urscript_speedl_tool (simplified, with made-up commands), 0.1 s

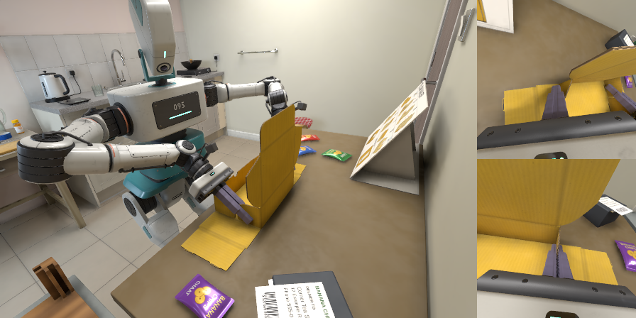R -3 424 482, 68 58 -45, -55 0 -84, 2. L 153 402 700, 9 79 -61, -48 -50 -72, 0. Camera 451, -3 45 89, 100 7 0

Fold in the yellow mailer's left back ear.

right: speedl(in_tool([0.000, 0.000, 0.000, 0.00, 0.00, 0.00]), a=5)
right: rq_move(255)
left: speedl(in_tool([-0.063, 0.150, 0.081, 0.00, 0.00, 0.00]), a=5)
left: rq_move(255)
